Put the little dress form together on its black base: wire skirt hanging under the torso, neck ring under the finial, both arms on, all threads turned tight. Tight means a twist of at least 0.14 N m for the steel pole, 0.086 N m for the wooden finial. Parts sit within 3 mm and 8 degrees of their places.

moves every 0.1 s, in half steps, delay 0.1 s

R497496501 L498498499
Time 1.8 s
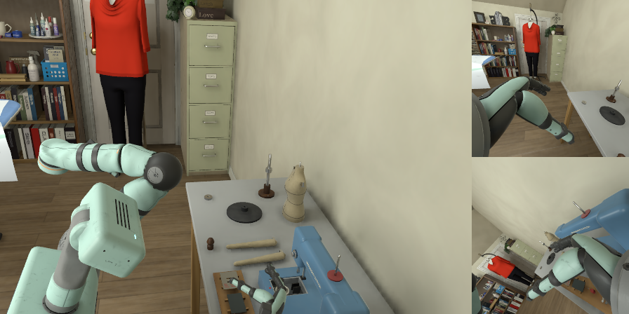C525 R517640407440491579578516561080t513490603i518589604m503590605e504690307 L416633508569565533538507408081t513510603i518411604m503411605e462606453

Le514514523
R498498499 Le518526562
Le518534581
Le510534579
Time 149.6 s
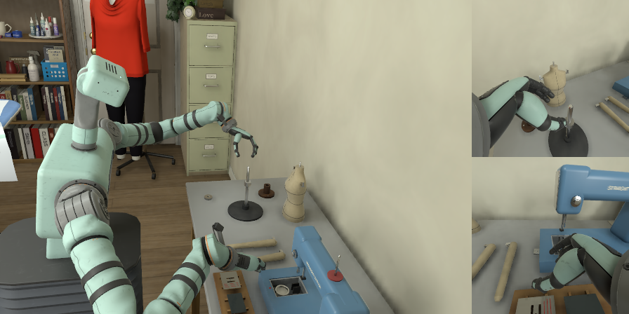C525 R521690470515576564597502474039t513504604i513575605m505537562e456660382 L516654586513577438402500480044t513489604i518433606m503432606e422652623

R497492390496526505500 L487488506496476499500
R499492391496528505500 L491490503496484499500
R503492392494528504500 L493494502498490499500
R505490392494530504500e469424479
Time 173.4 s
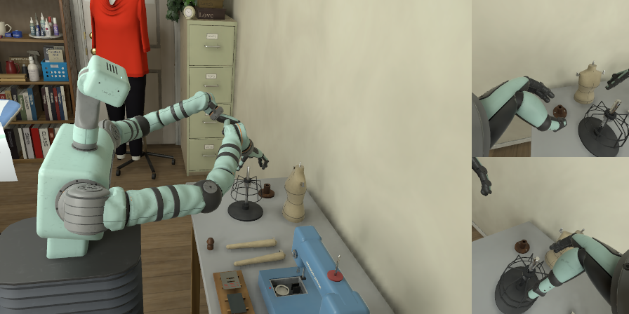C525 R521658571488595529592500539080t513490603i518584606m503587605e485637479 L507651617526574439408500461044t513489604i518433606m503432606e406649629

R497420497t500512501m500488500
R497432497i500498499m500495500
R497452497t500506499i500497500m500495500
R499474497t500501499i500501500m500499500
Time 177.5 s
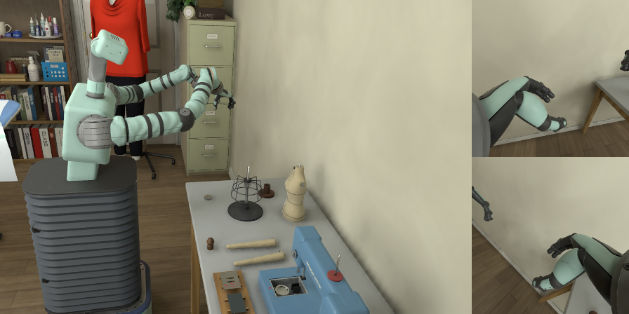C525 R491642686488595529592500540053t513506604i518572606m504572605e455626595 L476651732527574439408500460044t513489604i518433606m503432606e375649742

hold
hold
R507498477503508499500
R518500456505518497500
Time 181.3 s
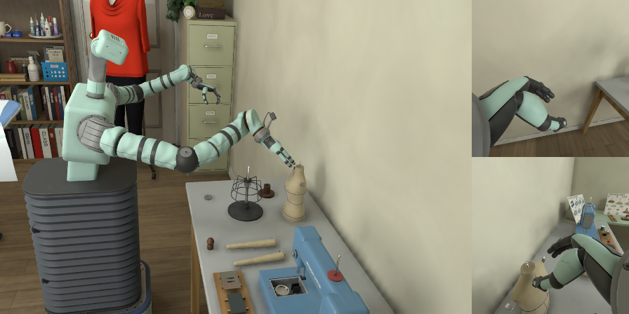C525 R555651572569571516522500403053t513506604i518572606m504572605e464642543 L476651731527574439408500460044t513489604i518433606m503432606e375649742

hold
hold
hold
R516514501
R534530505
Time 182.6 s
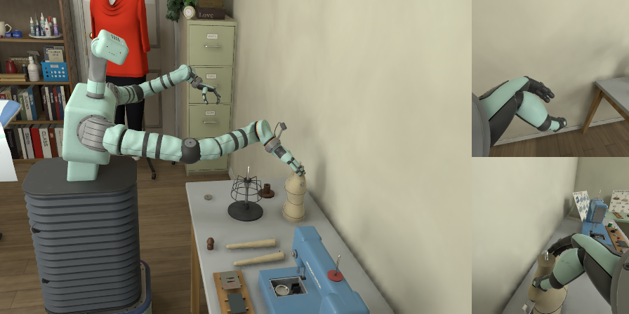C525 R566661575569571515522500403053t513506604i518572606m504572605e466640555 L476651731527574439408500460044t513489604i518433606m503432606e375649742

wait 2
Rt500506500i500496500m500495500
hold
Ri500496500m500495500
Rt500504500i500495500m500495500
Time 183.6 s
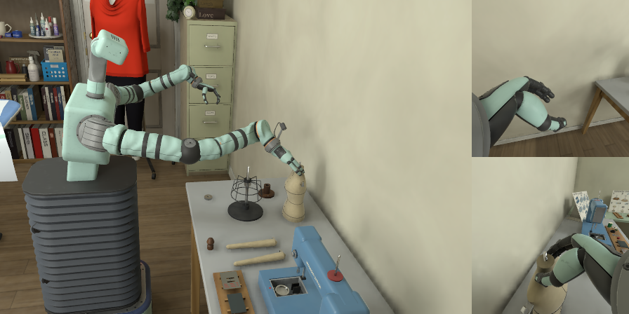C525 R566661575569571515522499403037t513515604i517563606m504567605e466640555 L476651731527574439408500460044t513489604i518433606m503432606e375649742

Rt500499500i500497500m499495500
Ri500500499m499494500
hold
Rm499494499
Rm499493499
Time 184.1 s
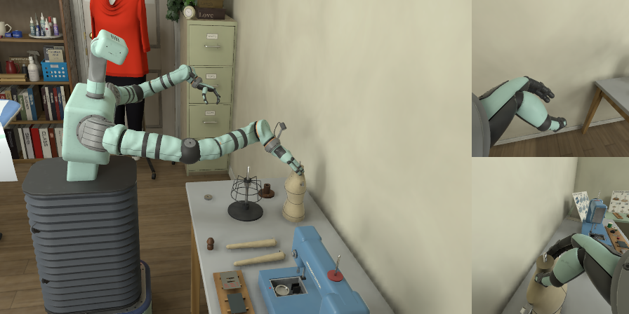C525 R566661575569571515522499403037t513513604i518561605m504564606e466639555 L476651731527574439408500460044t513489604i518433606m503432606e375649742

Ri500501500
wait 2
Ri500501500m500493499
Rt500501500
hold
Rm499493499
hold
Rt500501500m499493499
hold
Rm499495499
Rt500510499i500495500m500495498
Rt501520496i500490498m500492497
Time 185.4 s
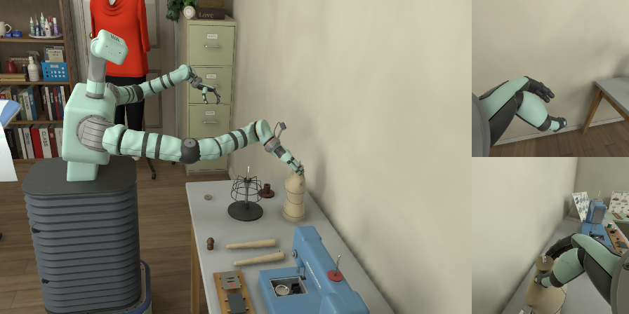C525 R566660575569571515522499403038t513512605i518563605m504563606e466639555 L476651731527574439408500460044t513489604i518433606m503432606e375649742

Rt502526494i500486497m500488496
hold
Rt502523494i499486496m499486496
hold
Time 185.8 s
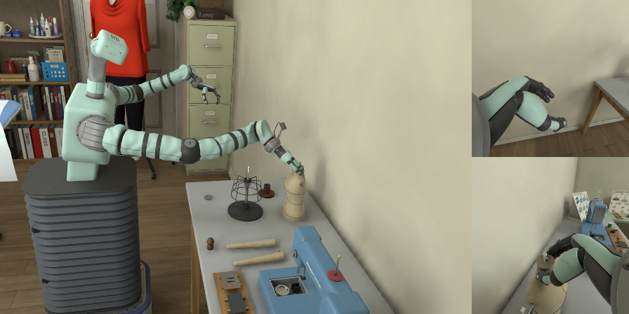C525 R566661575569571515522499403032t513517604i518560605m504563606e466639555 L476651731527574439408500460044t513489604i518433606m503432606e375649742

hold
hold
R498476499
R500450500502498501500
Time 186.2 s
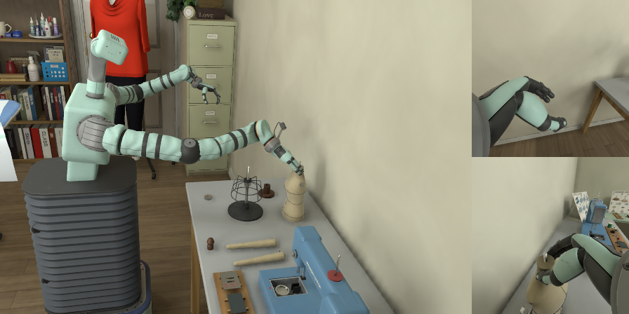C525 R566660575569571515522499403031t513517604i517559605m504562606e466639555 L476651731527574439408500460044t513489604i518433606m503432606e375649742

R497424501503490499500
R493408502503482499500t501521494i500488497m501489497
R494396504501474498500t501524493i500487497e502452482
R496396507500468500500e501446484
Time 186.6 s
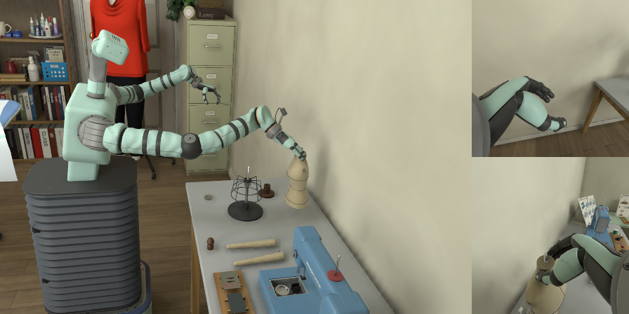C525 R567644576567571523532500405031t513516604i517559605m503561606e466634553 L476651731527574439408500460044t513489604i518433606m503432606e375649742

R495398509500464500500e499450485
R491404508500464500500m500488496
R478414503501464498500
R462426500501464498500
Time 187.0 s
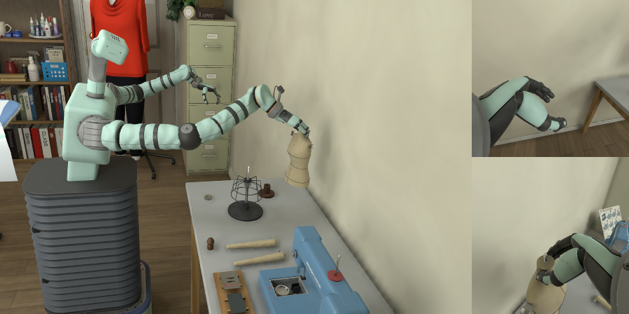C525 R564621579558571541558500419031t512517604i517559605m503562606e466622546 L476651732527574439408500460044t513489604i518433606m503432606e375649742

R446438497500462500500
R435450494500462500500
R421462490502464501500
R411470488502464501500e476512425
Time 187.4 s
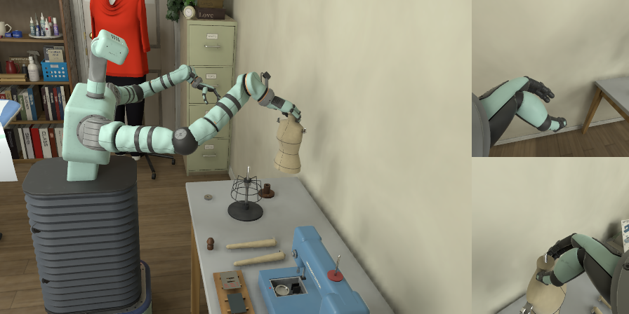C525 R553611580546570554576499435031t512517604i517559605m503562606e464622537 L476651731527574439408500460044t513489604i518433606m503432606e375649742

R403482488500464500500e469514421
R397490486499466502500
R402492485501468503500
R414494487501470503500
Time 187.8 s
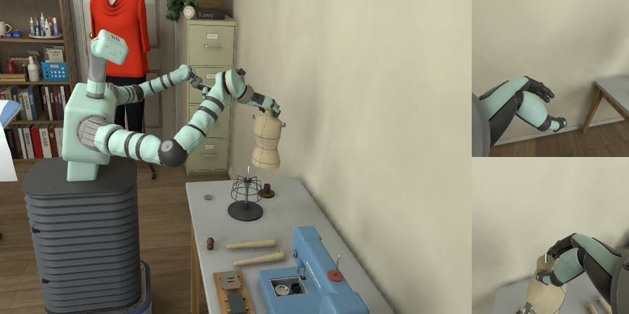C525 R532608577532570564590498457031t512517604i517559605m503562606e458625520 L476651731527574439408500460044t513489604i518433606m503432606e375649742

R433496491499478502500
R456496494499486502500
R478496497501492503500
R492498499
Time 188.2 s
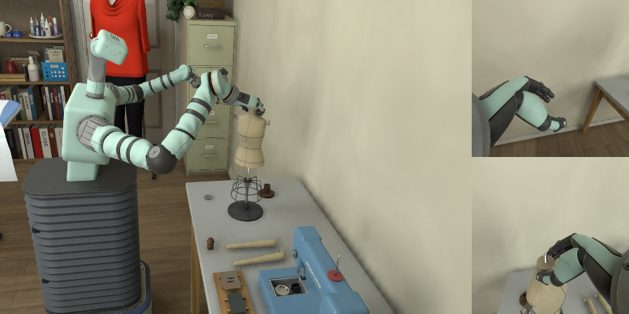C525 R519607576523570567595498470031t512517604i517559605m503562606e451626510 L476651731527574439408500460044t513489604i518433606m503432606e375649742

hold
R497498497499500502500
hold
hold
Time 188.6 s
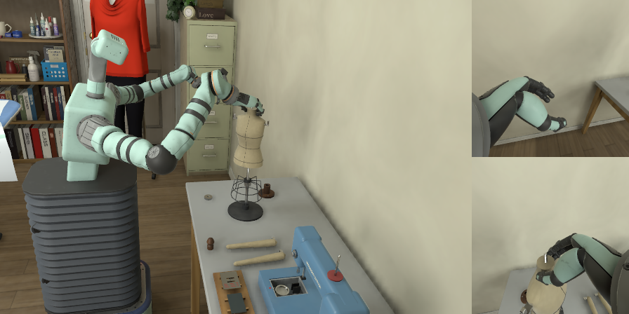C525 R519607576521571568596499471031t512517604i517559605m503562606e451626509 L476651731527574439408500460044t513489604i518433606m503432606e375649742

hold
R499500497498500499500
R501504496
R502504494496500499500
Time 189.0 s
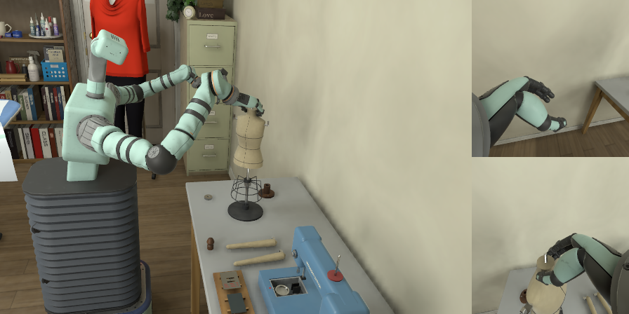C525 R519608576521571567596499471031t512517604i517559605m503562606e451626509 L476651731527574439408500460044t513489604i518433606m503432606e375649742

R502504494
R499506496
R496508499
R496506499
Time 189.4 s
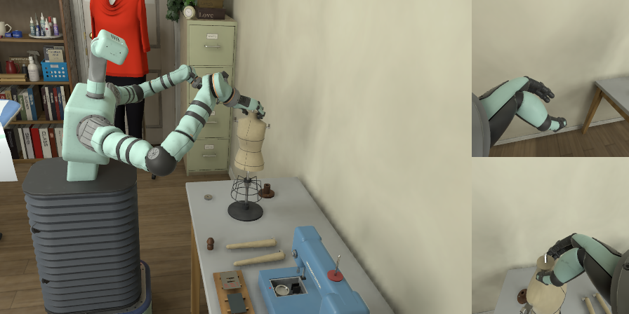C525 R520610575522572566596498471031t512517604i517559605m503562606e451627509 L476651731527574439408500460044t513489604i518433606m503432606e375649742

R496506499
R496506499
R499508497
R499506497
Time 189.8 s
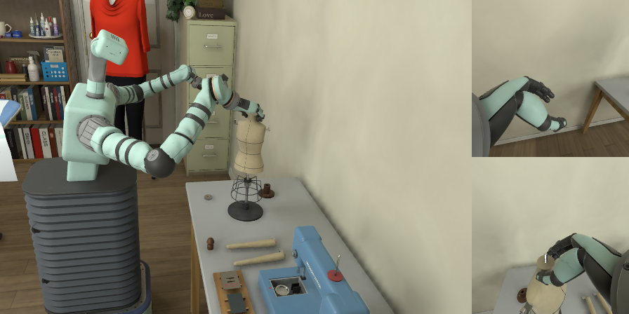C525 R520612575522572566596498471031t512517604i517559605m503562606e450628508 L476651731527574439408500460044t513489604i518433606m503432606e375649742

R496506499
R496508499
R496508499
R496506499
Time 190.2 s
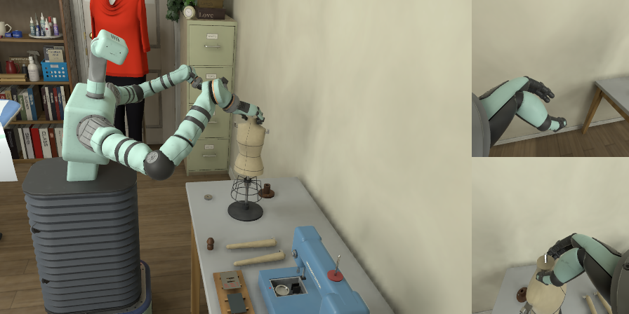C525 R520615575522572566596498471031t512517604i517559605m503562606e449630507 L476651731527574439408500460044t513489604i518433606m503432606e375649742

R497506497
R499508497
R498508499
R496506499
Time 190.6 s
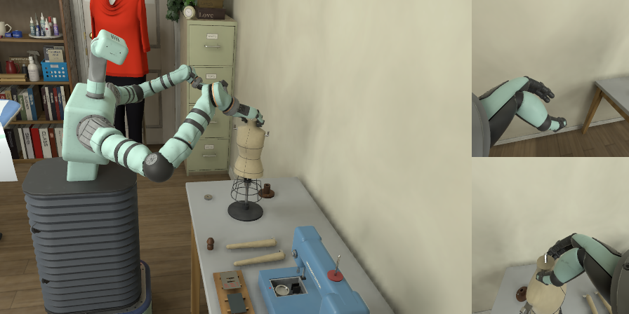C525 R520617575522572566596498471031t512517604i517559605m503562606e449631507 L476651731527574439408500460044t513489604i518433606m503432606e375649742

R496506499
R496506499
R498508499
R499508497
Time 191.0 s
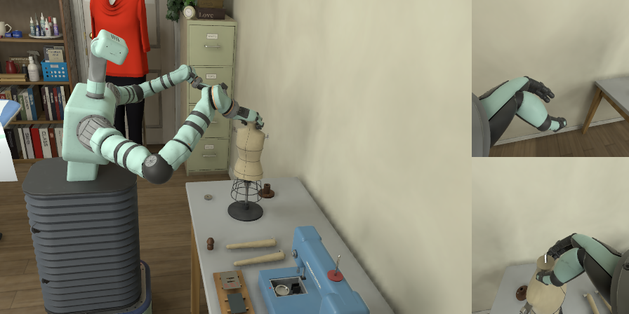C525 R520620575522572566596498471031t512517604i517559605m503562606e449632506 L476651731527574439408500460044t513489604i518433606m503432606e375649742

R497506497
R496506499
R496508499
R496508499
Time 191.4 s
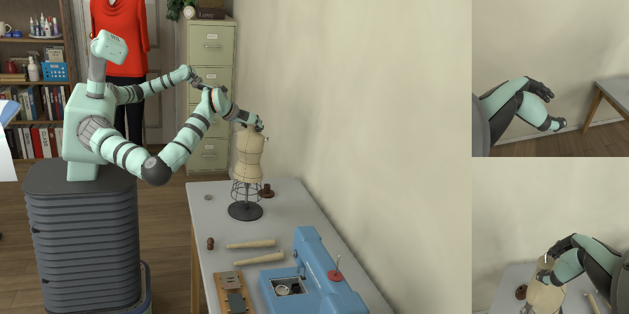C525 R520622575522572566596498471031t512517604i517559605m503562606e448634506 L476651731527574439408500460044t513489604i518433606m503432606e375649742

R498506499
R498504499
R497502497
R497502497
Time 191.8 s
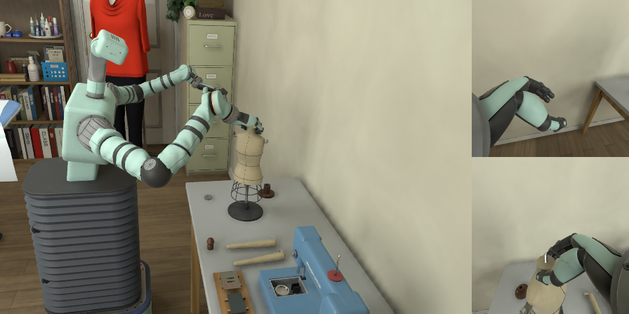C525 R520624575522572566596498471031t512517604i517559605m503562606e448635505 L476651731527574439408500460044t513489604i518433606m503432606e375649742

R498502499
hold
hold
R499498497500500500500
hold
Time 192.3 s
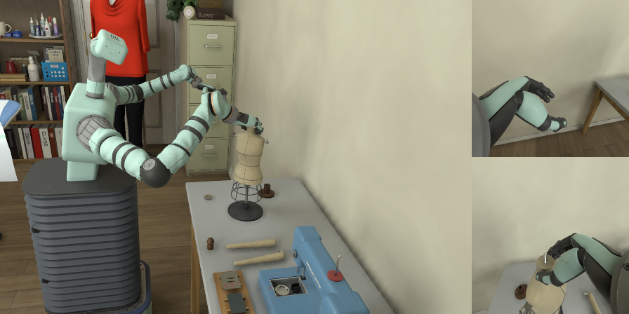C525 R520624575522572566596498471031t513516604i517559605m504561606e447635505 L476651731527574439408500460044t513489604i518433606m503432606e375649742

hold
hold
R496496499
hold
R499496497
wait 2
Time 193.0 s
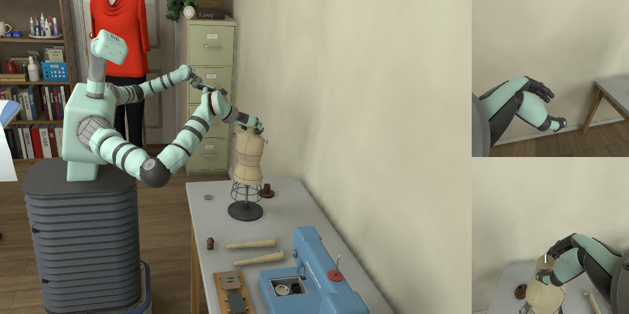C525 R520624575522572566596498471031t513516604i517559605m503561606e447635505 L476651731527574439408500460044t513489604i518433606m503432606e375649742

hold
R498498499t501516496i500491497m501493498
R497502501t500504500i500498500m500498500
R497502501t500499500i500501500m500501500
Rt500499500i500502500m499502500
R498502499t500499500i500502500m500502500
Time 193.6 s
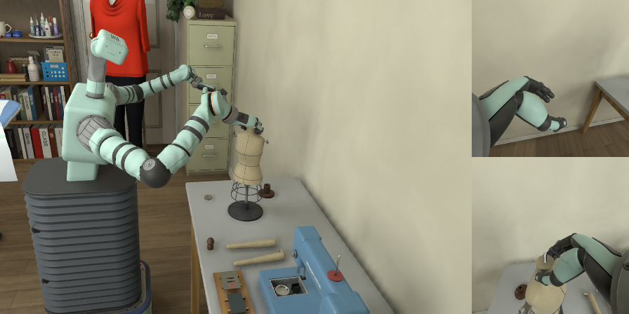C525 R520624575522572566596498471034t513515605i518560605m504562606e447635505 L476651731527574439408500460044t513489604i518433606m503432606e375649742

Rt499498500i500502500m500502500
Rt499494500i500507500m500506500
Rt500495500i500508500m499507500
Rt500497500i500505500m499506499
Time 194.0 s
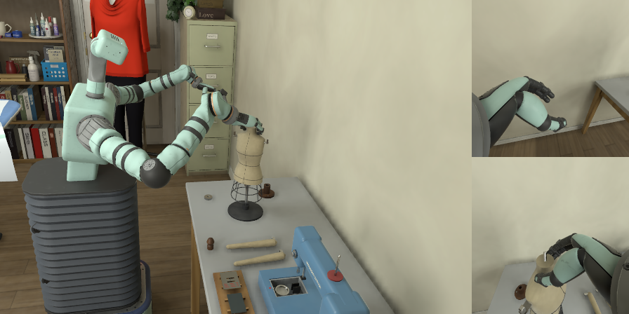C525 R520625575522572566596498471040t513512605i518564605m504566606e447635505 L476651731527574439408500460044t513489604i518433606m503432606e375649742

Rm500501499
Rt500501500
Rm500498500
R497492495
R493480483
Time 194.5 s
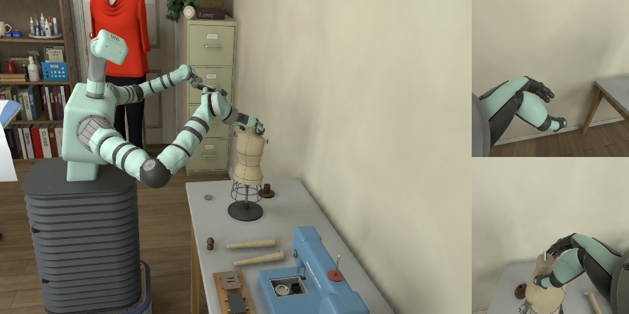C525 R520625575522572566596498471046t513510605i518569605m503569605e447635505 L476651731527574439408500460044t513489604i518433606m503432606e375649742

R488466471
R485458462
R485458462
R487466469
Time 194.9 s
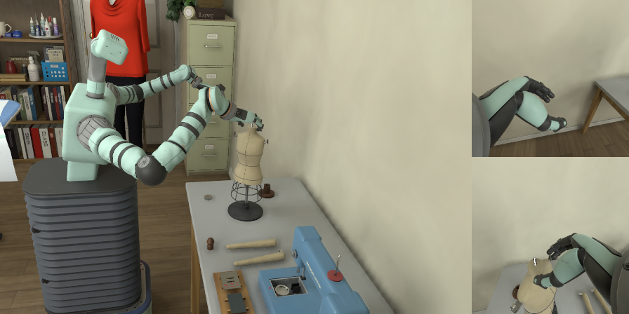C525 R518618569522572566596498471046t513510605i518569605m503569605e445632502 L476651731527574439408500460044t513489604i518433606m503432606e375649742

R492476480
R497488491
hold
hold
